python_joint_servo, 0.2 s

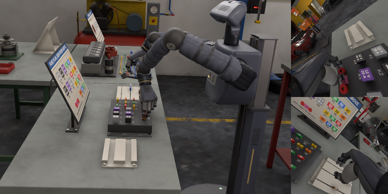R joints 96 78 -86 126 -113 74 -125, 480 -320 983, 0 0 -100, 100 -7 0, 23, tips 14 28 124, 24 66 125, 6 65 125, -10 40 66, -22 39 60. L joints 119 -7 -135 90 123 -85 173, 460 56 884, 0 0 -100, 19 -98 0, 17, tips 14 -31 124, 25 -62 125, 7 -63 125, -10 -40 62, -21 -39 57. Torso joints 630. Base. Camera 657 1615 1554, -12 -93 -35, -99 11 5
right.servo_j([1.669, 1.366, -1.506, 2.204, -1.976, 1.297, -2.182])
right.gripper.move(0.023)
right.move_thumb(0.014, 0.028, 0.124)
right.move_index(0.024, 0.066, 0.125)
right.move_middle(0.006, 0.065, 0.125)
right.move_ring(-0.010, 0.040, 0.066)
right.move_little(-0.022, 0.039, 0.060)
left.servo_j([2.070, -0.118, -2.354, 1.566, 2.150, -1.488, 3.013])
left.gripper.move(0.017)
left.move_thumb(0.014, -0.031, 0.124)
left.move_index(0.025, -0.062, 0.125)
left.move_middle(0.007, -0.063, 0.125)
left.move_ring(-0.010, -0.040, 0.062)
left.move_little(-0.021, -0.039, 0.057)
torso.move(0.630)
base.move(0.000, 0.000, 0.000)

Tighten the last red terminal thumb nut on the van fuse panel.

right.servo_j([1.669, 1.367, -1.506, 2.204, -1.976, 1.296, -2.182])
right.move_thumb(0.015, 0.028, 0.124)
right.move_little(-0.022, 0.039, 0.059)
left.servo_j([2.071, -0.116, -2.352, 1.570, 2.144, -1.489, 3.008])
left.gripper.move(0.002)
left.move_thumb(0.017, -0.042, 0.121)
left.move_index(0.023, -0.056, 0.124)
left.move_middle(0.006, -0.058, 0.123)
left.move_ring(-0.010, -0.040, 0.060)
left.move_little(-0.021, -0.039, 0.055)
